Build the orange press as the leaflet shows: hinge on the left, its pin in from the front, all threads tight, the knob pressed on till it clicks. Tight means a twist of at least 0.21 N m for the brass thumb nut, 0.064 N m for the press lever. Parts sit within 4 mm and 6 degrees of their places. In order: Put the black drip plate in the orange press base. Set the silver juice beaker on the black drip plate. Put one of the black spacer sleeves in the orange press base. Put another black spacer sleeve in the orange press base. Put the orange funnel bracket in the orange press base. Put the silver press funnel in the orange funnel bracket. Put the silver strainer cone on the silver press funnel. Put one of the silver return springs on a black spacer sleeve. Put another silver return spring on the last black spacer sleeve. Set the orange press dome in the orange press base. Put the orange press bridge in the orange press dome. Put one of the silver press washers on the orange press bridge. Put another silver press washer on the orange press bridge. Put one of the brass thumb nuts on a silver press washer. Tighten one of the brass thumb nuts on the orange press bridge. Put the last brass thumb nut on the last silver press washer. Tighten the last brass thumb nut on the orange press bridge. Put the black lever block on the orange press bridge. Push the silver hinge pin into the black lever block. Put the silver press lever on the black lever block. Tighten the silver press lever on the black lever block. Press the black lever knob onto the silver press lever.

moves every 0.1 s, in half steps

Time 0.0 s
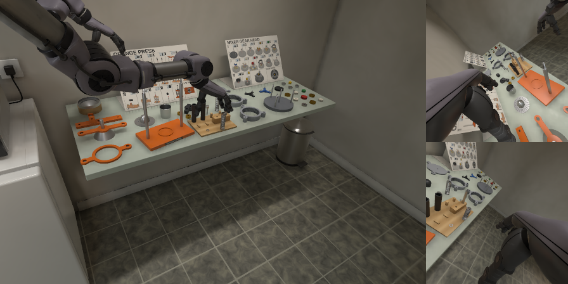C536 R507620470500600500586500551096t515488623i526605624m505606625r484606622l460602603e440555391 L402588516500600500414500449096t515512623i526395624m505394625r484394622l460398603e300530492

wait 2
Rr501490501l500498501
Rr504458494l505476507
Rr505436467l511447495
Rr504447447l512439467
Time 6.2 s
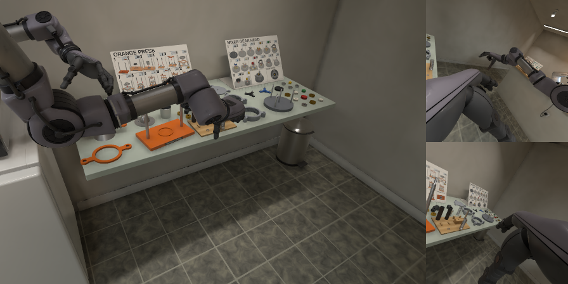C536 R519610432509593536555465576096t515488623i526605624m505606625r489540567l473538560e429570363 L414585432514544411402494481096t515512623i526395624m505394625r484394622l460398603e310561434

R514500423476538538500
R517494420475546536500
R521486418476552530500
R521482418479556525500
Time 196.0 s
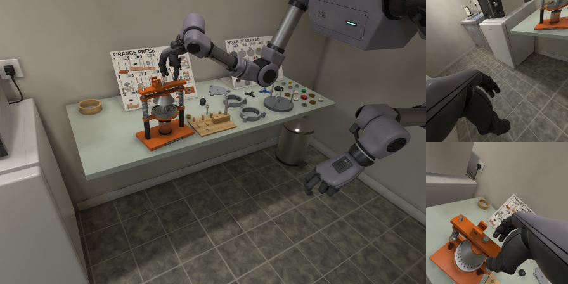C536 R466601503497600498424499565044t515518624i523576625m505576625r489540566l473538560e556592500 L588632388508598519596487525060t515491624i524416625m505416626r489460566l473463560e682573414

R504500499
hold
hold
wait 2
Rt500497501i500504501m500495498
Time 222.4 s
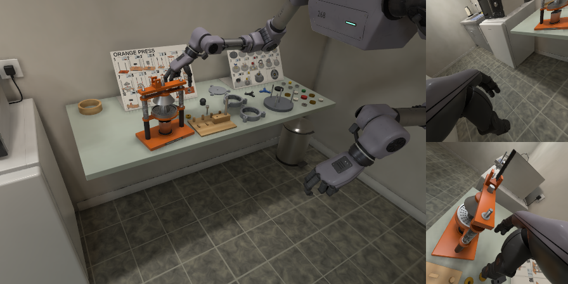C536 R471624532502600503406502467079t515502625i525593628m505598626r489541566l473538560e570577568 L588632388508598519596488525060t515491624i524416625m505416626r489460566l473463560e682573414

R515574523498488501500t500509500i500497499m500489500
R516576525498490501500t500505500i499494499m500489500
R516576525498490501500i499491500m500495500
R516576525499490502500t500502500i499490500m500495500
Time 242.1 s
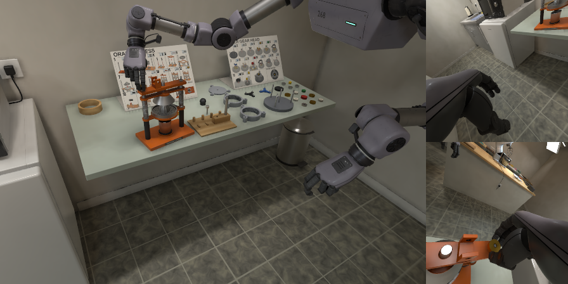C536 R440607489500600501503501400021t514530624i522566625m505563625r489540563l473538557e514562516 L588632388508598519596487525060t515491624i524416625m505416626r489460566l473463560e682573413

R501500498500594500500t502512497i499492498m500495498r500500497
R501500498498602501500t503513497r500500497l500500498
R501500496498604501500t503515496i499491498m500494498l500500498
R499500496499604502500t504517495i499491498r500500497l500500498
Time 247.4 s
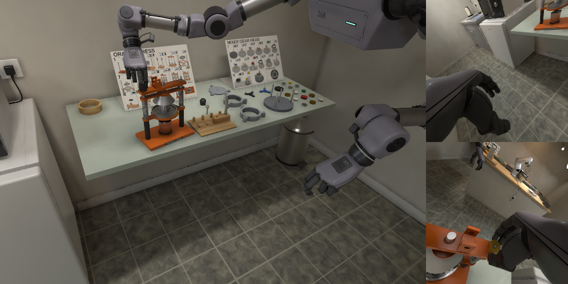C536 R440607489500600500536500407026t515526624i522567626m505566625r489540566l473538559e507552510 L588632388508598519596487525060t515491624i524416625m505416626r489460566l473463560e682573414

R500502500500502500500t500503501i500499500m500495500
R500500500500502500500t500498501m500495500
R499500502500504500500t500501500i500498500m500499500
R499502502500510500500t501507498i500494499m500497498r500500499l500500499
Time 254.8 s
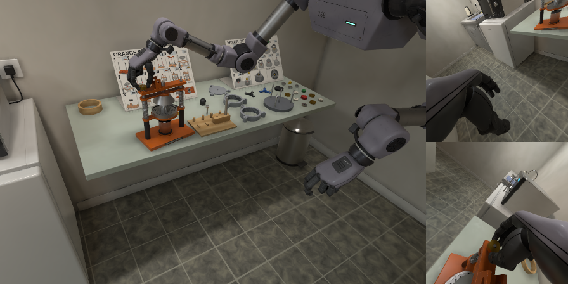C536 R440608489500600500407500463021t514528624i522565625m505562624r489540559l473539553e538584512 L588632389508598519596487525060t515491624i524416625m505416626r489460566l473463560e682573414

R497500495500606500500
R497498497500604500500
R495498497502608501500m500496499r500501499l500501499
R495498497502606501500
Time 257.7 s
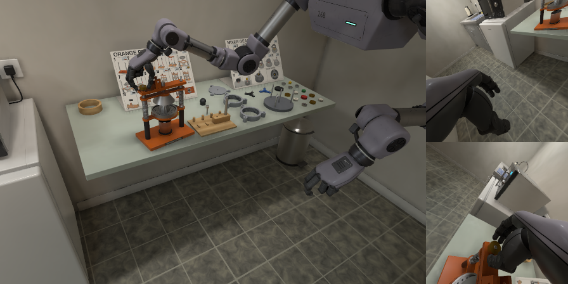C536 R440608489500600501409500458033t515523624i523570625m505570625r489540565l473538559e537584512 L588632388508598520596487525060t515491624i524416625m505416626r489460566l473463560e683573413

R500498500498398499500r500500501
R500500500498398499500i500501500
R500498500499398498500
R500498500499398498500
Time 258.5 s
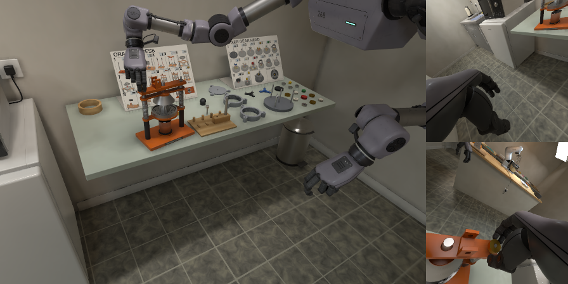C536 R440608489499600500527500404033t515523624i523571625m505570625r489540566l473538559e510557513 L588632388508598519596488525060t515491624i524416625m505416626r489460566l473463560e682573414

R502498501501474498500
hold
hold
hold
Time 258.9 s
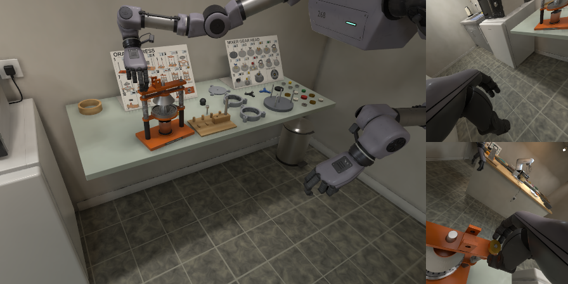C536 R440608489500600500538500407033t515523624i523571625m505570625r489540566l473538559e507551510 L588632388508598519596487525060t515491624i524416625m505416626r489460566l473463560e682573414

hold
R500500500500502500500t500503500i500497500m500496500
Rt500504500
R500500500500502500500i500497500m500496500
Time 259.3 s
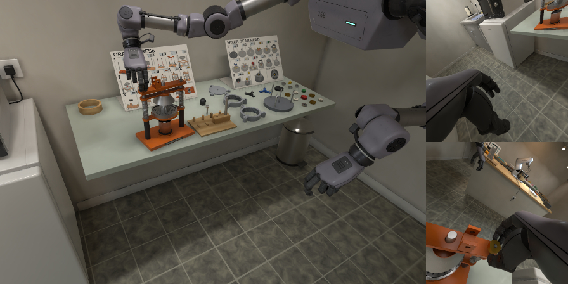C536 R440608489500600500537500407028t515525624i522569625m505567625r489540566l473538559e507551510 L588632388508598519596487525060t515491624i524416625m505416626r489460566l473463560e682573414

R500500500500504500500t500503500i500497500m500496500
Rt500503500i500497500m500496500
R500502500500504500500t500503500i500497500m500496500
R498500499500508500500t500498500i500496500m500501500
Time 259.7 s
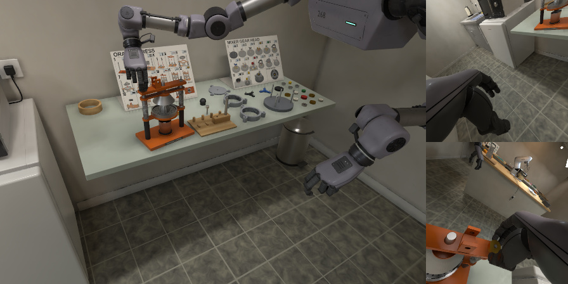C536 R440608489500600500535500406023t515527624i522566625m505564625r489540566l473538559e508553511 L588632388508598519596487525060t515491624i524416625m505416626r489460566l473463560e682573414

R500502500500534500500t501505499i500499500m500498499
R500502500500562500500t501511497i500496499m500495498r500500497l500500498
R502502501500578500500t502516496i500493498m500493497
R500502500500590500500t502515496i499492498r500500497l500500497
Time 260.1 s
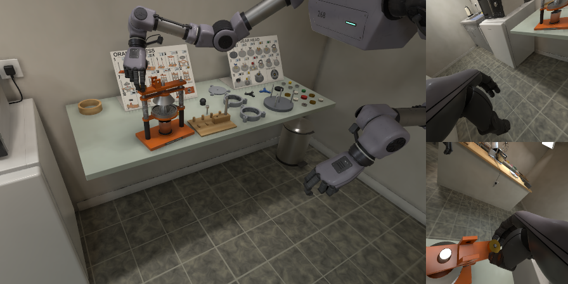C536 R440608489500600501496501400021t514529624i522566625m505563625r489540564l473538558e517567517 L588632388508598519596487525060t515491624i524416625m505416626r489460566l473463560e682573413

R501500498498600499500t503516496i499492498m500492498r500500497
R501500498498604501500i499491498m500493498l500500498
R501500498499604502500i499492498r500500497l500500498
R501500496499608502500r500500497l500500498
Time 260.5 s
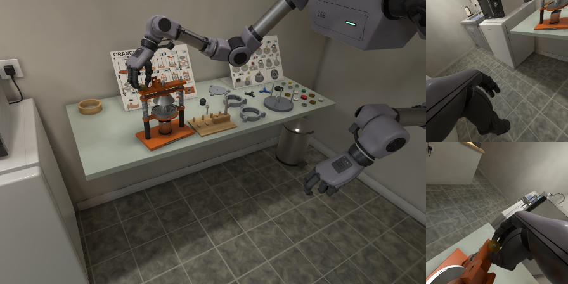C536 R440608489500600500429501430020t514528624i522565625m505562625r489540561l473538555e532581518 L588632388508598519596487525060t515491624i524416625m505416626r489460566l473463560e682573414

R499500496499606502500
R499500496499608502500r500501497l500501498
R497500495500606500500
R497500495502606501500
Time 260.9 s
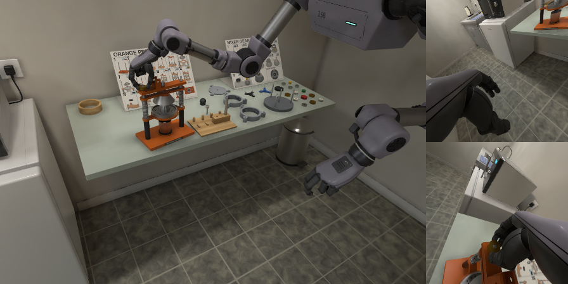C536 R440608489500600499400500501020t514528624i522564625m505561625r488541557l473538553e540585504 L588632388508598519596487525060t515491624i524416625m505416626r489460566l473463560e682573414

R495500497502606501500r500501499l500501498
R495500497502606501500
R495500497502606501500
R495500497502608501500
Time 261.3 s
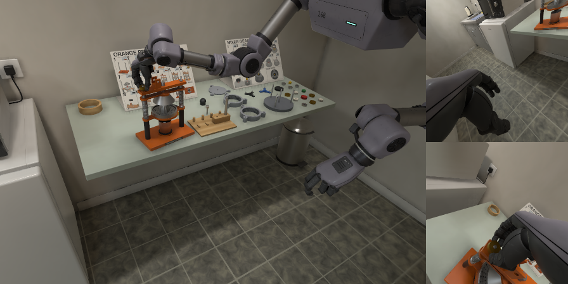C536 R440608489500600499430501571020t512527624i522563625m505561624r488542556l472539551e535578490 L588632388508598519596487525060t515491624i524416625m505416626r489460566l473463560e682573414

R495500497502606501500t506518495i500495498m500495498r500501500l500501500
R495498497502608501500
R494498498502588501500
R494498500502550499500
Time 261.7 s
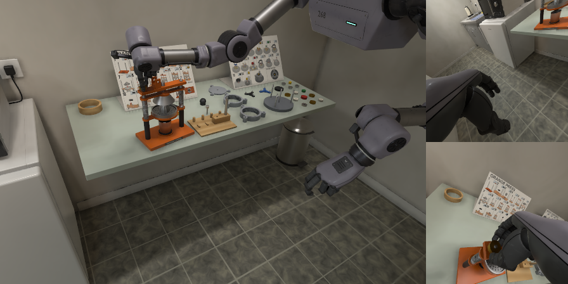C536 R441608489499600500496500600020t512528624i522564625m505562625r488543556l472540551e521562483 L588632388508598519596487525060t515491624i524416625m505416626r489460566l473463560e683573414

hold
R493498502500502500500t507517495
hold
Rt504511497i500496499m500496498
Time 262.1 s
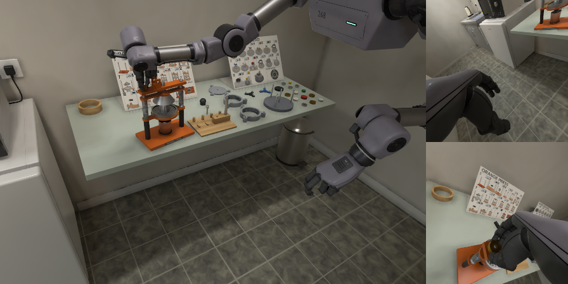C536 R441608489500600500503500600020t513528624i522564625m505562625r488543556l472540551e519559483 L588632388508598519596487525060t515491624i524416625m505416626r489460566l473463560e682573414

R493498502499498502500t500502500i500499500m500499500
Rt499499500i500501500m500501500
R494498500500496500500
R496498501501480498500t501500500i500502500m500501500
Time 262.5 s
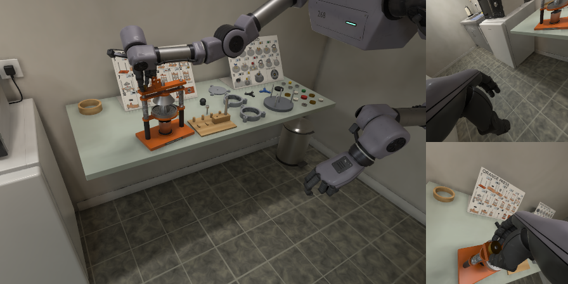C536 R440608489499600500501500600024t511526624i522565625m505564625r488543556l472540551e519560483 L588632388508598519596487525060t515491624i524416625m505416626r489460566l473463560e682573414

R498500499500444500500t501500500m500501500
R501502498500412500500t502497499i500504500m500503499
R502502499502398501500i500503500m500503499
R500500500502400501500t501497500i500501500
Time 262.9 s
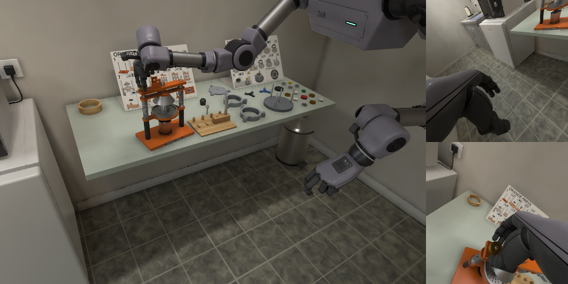C536 R440608489500600500448500586029t513523624i522568625m505567624r488543556l472540551e531574487 L588632388508598519596487525060t515491624i524416625m505416626r489460566l473463560e682573413

R500500500500398500500t501499500i500501500m500503500r500499504l500499503
R500500500500396500500t501500501m500503501r500498506l500499504
R500500500499398502500i500502501r500497507l500499504
R500500500499398502500t501501501r500499505l500499504
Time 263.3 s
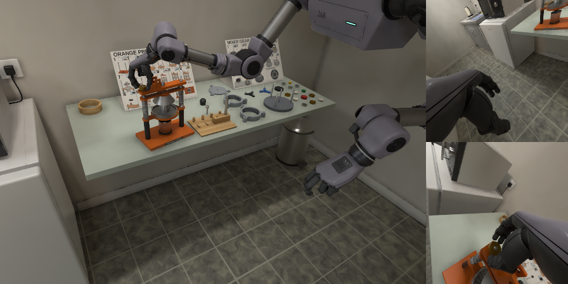C536 R440608489500600501404500526033t514522624i522569625m505570625r489541562l473539555e540584497 L588632388508598519596487525060t515491624i524416625m505416626r489460566l473463560e682573413

R500500500498398499500t501501500r500499504l500499504
R500500500498396499500l500499504
R500498500498398499500l500499502
R502500501498396499500
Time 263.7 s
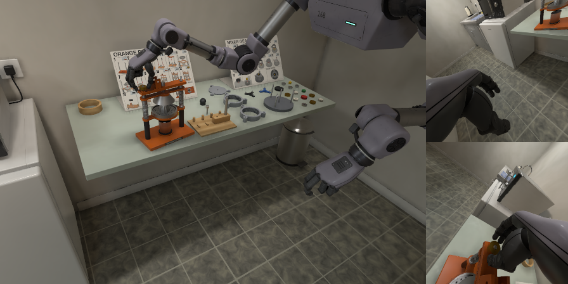C536 R440608489500600501412500453032t515523624i523570626m505571625r489540565l473538559e537584513 L588632388508598520596487525060t515491624i524416625m505416626r489460566l473463560e683573413

R500498500498398499500
R500500500499398498500
R500498500499396498500
R500498500499398498500l500500501
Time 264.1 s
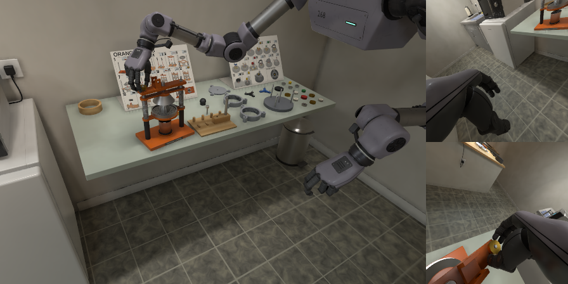C536 R440608489499600501468501405032t515523624i523570626m505571625r489540566l473538559e524574520 L588632388508598519596488525060t515491624i524416625m505416626r489460566l473463560e683573413

R499498502499402498500
R500498500499412498500
R501498498499434498500
R502498499501460498500
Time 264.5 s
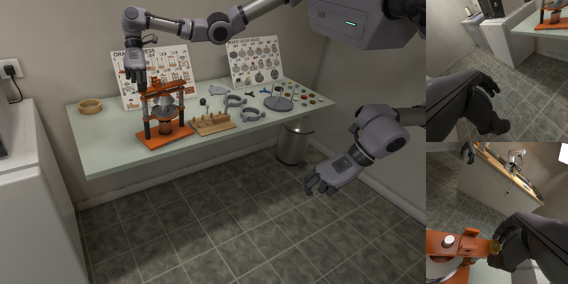C536 R440608489499600500526500403032t515523624i523570626m505571625r489540566l473538560e509555512 L588632388508598519596488525060t515491624i524416625m505416626r489460566l473463560e682573414

R502498499501480498500
hold
hold
hold
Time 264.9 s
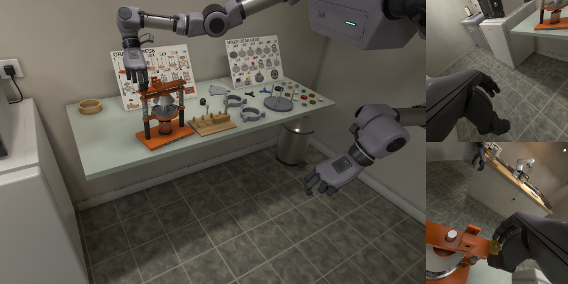C536 R440608489500600500539500408032t515523624i523570626m505571625r489540566l473538560e506550510 L588632388508598519596488525060t515491624i524416625m505416626r489460566l473463560e682573414

R500500500500502500500t500502500i500497500m500498500
Rt500504500i499494500m500495500
R502500501500504500500t500504500i499494500m500495500
R500500500t500504500i499493500m500495500
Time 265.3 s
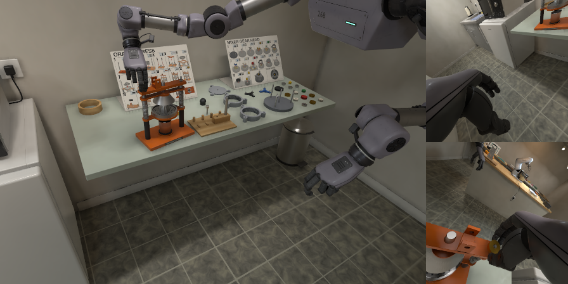C536 R440608489500600500537500407026t515526624i522567626m505567625r489540566l473538560e507551510 L588632388508598519596488525060t515491624i524416625m505416626r489460566l473463560e682573414

R499502502500502500500t500501500i500499499m500495500
R499500502500504500500t500499500m500495500
Rm500495500
R499502502500508500500t501504499i500495499m500498499
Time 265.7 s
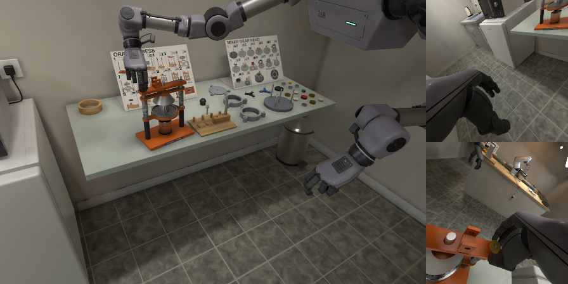C536 R440608488500600500534500406024t515526624i522566625m505562626r489540566l473538560e508553511 L588632388508598519596488525060t515491624i524416625m505416626r489460566l473463560e682573414

R498502501502534501500t501511498i499492499m500496498r500501498l500500498
R499502502500562500500t502517496i499489498m500493496r500500497
R502500501500578500500t501516496i499488497l500500497
R502500501500592500500t502516496i499488497m500492497r500500497
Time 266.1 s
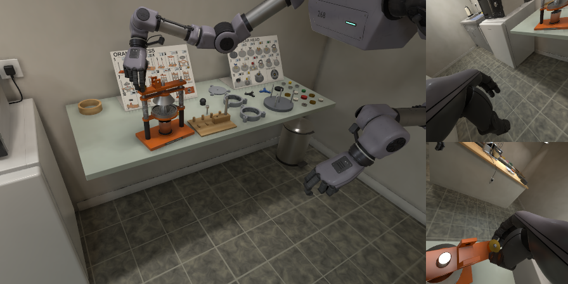C536 R440608489500600501489501401019t514529624i522565626m505561625r489540563l473538557e517566517 L588632388508598519596487525060t515491624i524416625m505416626r489460566l473463560e682573413

R502502499498604499500r500500497l500500498
R501500498498606501500t504516495m500493497l500500498
R501500498499606502500r500500497l500500498
R501502498499606502500
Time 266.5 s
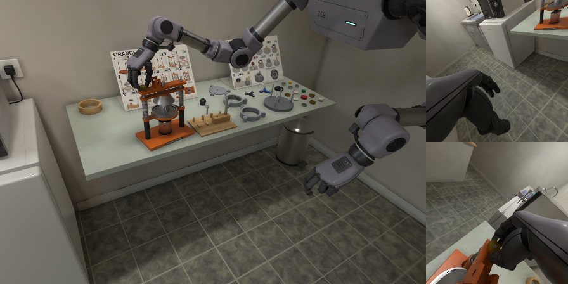C536 R440608489500600500422501437019t514528624i522564626m505560625r489540559l473538555e532581518 L588632388508598519596487525060t515491624i524416625m505416626r489460566l473463560e682573414

R499500498499606502500t504517495r500501497l500501498
R499500496500608500500
R499500496500608500500m500495498l500501498
R497500495501604502500r500501499l500501498
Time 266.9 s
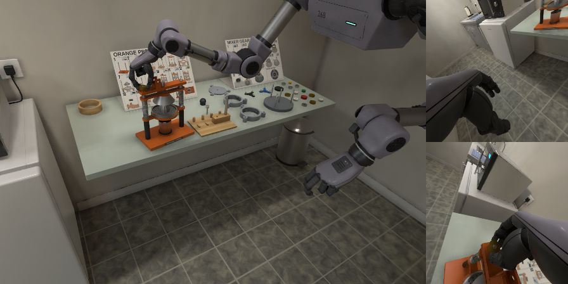C536 R440608489501600499401501510019t513528624i522563626m505560624r488541557l473539553e540585504 L588632388508598519596487525060t515491624i524416625m505416626r489460566l473463560e682573414

R497500495502606501500
R497500495502606501500
R495500497502606501500t506518495i499491497r500501499l500501499
R495500497502606501500
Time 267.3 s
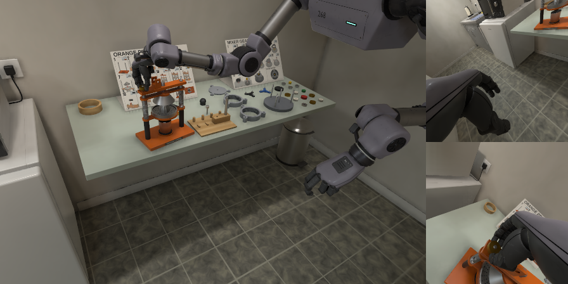C536 R440608489500600499437501577019t512527624i522562625m505560624r488542556l472540551e535579490 L588632388508598519596487525060t515491624i524416625m505416626r489460566l473463560e682573414

R495498497502608501500
R495498497500606500500
R495498497500588500500
R494498498502550501500
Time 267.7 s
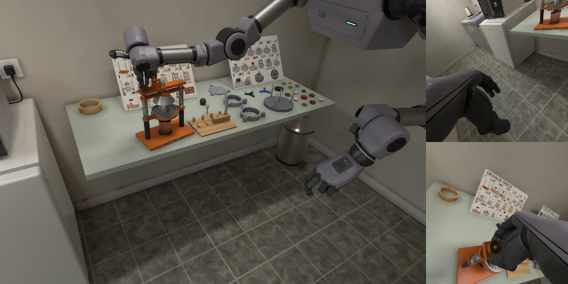C536 R441608489500600500500500600019t512527624i522563625m505560625r488543556l472540551e521562483 L588632388508598519596488525060t515491624i524416625m505416626r489460566l473463560e683573414

R492498498502516501500t508519495m500495498
hold
hold
Rt505511497i499494498m500497499
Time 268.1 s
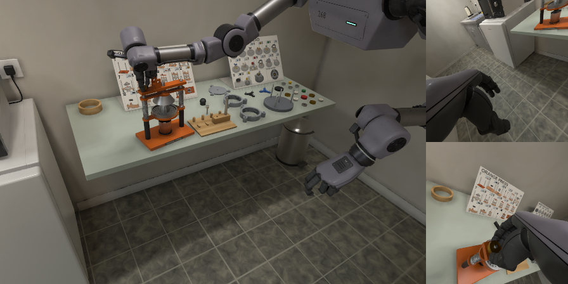C536 R441608489500600500503500600019t512528624i522563625m505561625r488543556l472540551e519559483 L588632388508598519596487525060t515491624i524416625m505416626r489460566l473463560e683573414

R492498500499496502500t501502500i500499500m500499500
Rt500499500i500501500m500501500
R494498500500490500500
R494498498500456500500t501500500i500501500
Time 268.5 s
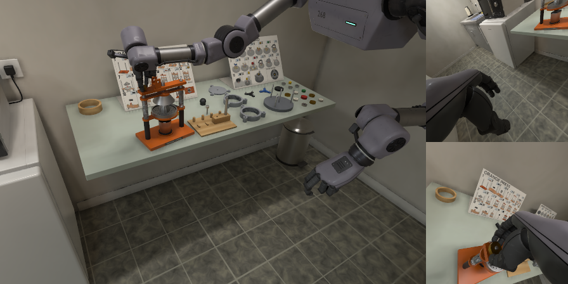C536 R440608489500600500495500600024t511525624i522564626m505564626r488543556l472540551e520560483 L588632388508598519596488525060t515491624i524416625m505416626r489460566l473463560e682573414

R497500497500418500500t501500500i500501500m500500499
R501500498500402500500t501497500i500504500m500502499
R501500498500398500500t501495500i501506500m500507499r500498504l500499503
R502500501500398500500t502495500m500508500r500499505l501498505
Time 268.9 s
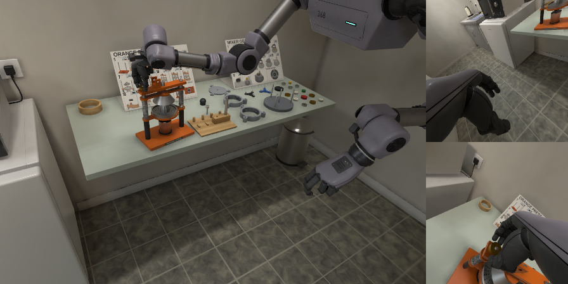C536 R440608489500600500431500572032t513521624i522569626m505568625r488541557l472540552e533576488 L588632388508598519596487525060t515491624i524416625m505416626r489460566l473463560e682573413

R502502501500398500500t502498500m500505501r500499505l501498506
R500500500500398500500t502502500r500499506l500499505
R501500498499396502500t501503500m500499500r500499505l500499504
R501500498499396502500r500499504
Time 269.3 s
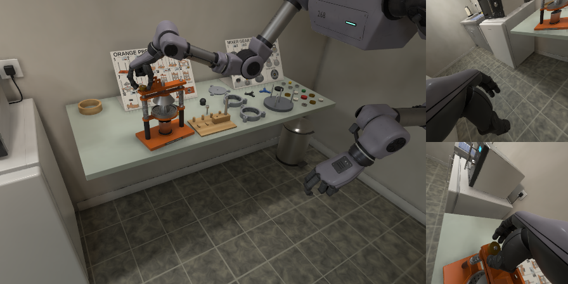C536 R440608489500600501400500504034t515522624i523571626m505571625r489540564l473538559e540584500 L588632388508598520596487525060t515491624i524416625m505416626r489460566l473463560e683573413

R500500500500398500500r500500502
R500500500498398499500
R500500500499396498500
R500498500499396498500
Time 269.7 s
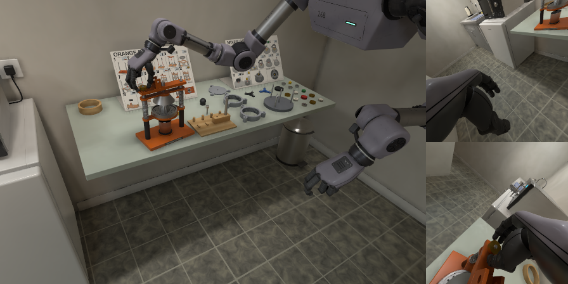C536 R440608489500600502424501435033t515523624i523571626m505571625r489540566l473537559e535583515 L588632388508598520596487525060t515491624i524416625m505416626r489460566l473463560e683573413

R500498500499398498500
R500498500496396499500
R500498500497398497500
R499498502499402498500
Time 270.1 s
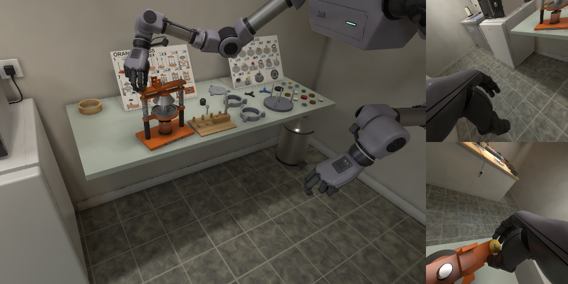C536 R440608489499600501490501401033t515523624i523571626m505570625r489540566l473537559e521571519 L588632388508598519596488525060t515491624i524416625m505416626r489460566l473463560e683573414

R500498500499406498500
R502498499499426498500
R501496498500452500500
R502500499500474500500
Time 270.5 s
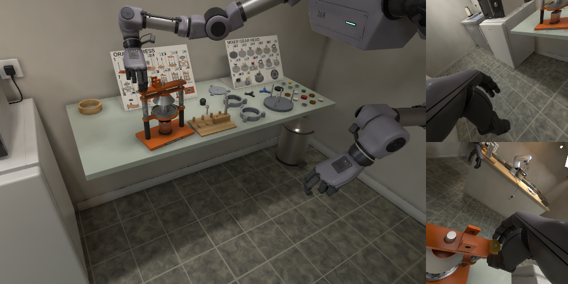C536 R440608489499600500537500407033t515523624i523571626m505570625r489540566l473537559e508553511 L588632388508598519596488525060t515491624i524416625m505416626r489460566l473463560e682573414

hold
hold
Rt500501500i500498500
R500498500501504498500t500505500i499494500m500496500
